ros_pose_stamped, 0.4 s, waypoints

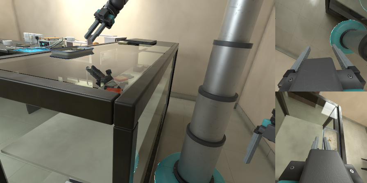R 397 -369 998, 65 35 -68, 68 -66 31, 17. L 79 236 716, 16 5 -99, -20 -98 -8, 78. Camera 546 327 1048, -46 -80 -38, -88 47 8
right_pose: {position: {x: 0.3967, y: -0.3694, z: 0.9985}, orientation: {x: -0.818, y: -0.412, z: -0.402, w: 0.011}}
right_gripper: {position: 0.0171}
left_pose: {position: {x: 0.0793, y: 0.2357, z: 0.7161}, orientation: {x: -0.991, y: 0.103, z: -0.079, w: 0.034}}
left_gripper: {position: 0.0782}

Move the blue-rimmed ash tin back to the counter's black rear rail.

right_pose: {position: {x: 0.4138, y: -0.3831, z: 0.9924}, orientation: {x: -0.820, y: -0.413, z: -0.395, w: -0.021}}
